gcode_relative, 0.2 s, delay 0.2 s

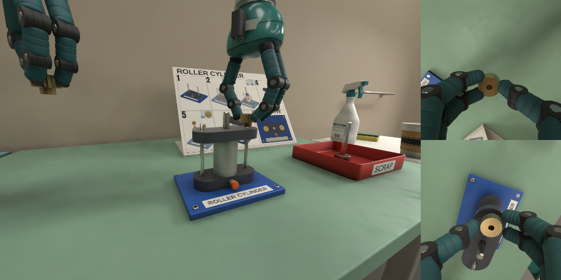R 461 -56 131, 0 1 -100, -69 -72 -1, 26, tips 0 -22 146, 12 21 146, -12 21 146. L 385 207 180, -1 1 -100, 45 89 0, 14, tips 0 16 145, 12 -15 146, -12 -15 146. Base. Head 1 13. Camera 193 2 142, 97 2 -22, 2 -100 0

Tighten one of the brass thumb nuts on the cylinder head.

T1 G91 G1 X0.0 Y0.0 Z0.0 A0.0 B0.0 C0.0 S4.2
T1 M100 (thumb) 0.0 -4.2 0.7
T1 M100 (index) 0.0 -2.5 0.0
T1 M100 (middle) 0.0 -2.5 0.0
T2 G91 G1 X0.0 Y0.0 Z0.0 A0.0 B0.0 C0.0 S0.4
